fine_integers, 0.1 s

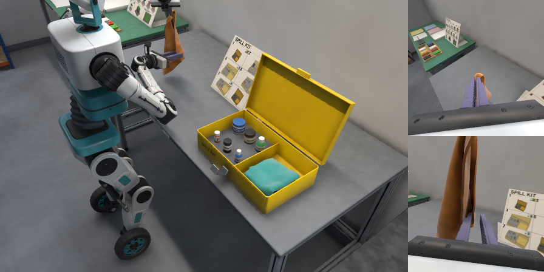R 512 109 188, 96 23 -17, 23 -97 0, 24. L 496 143 398, 42 61 -67, 82 -57 0, 4. Base. Camera -256 -1285 994, 42 63 -65, 83 -56 -1
51161,10941,18837,-22810,-2706,-19117,2407,49602,14318,39821,-22772,-11869,-10130,417,0,0,0

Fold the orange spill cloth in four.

51159,10937,18838,-22811,-2707,-19118,2407,49595,14317,39835,-22751,-11890,-10130,0,14,9,4
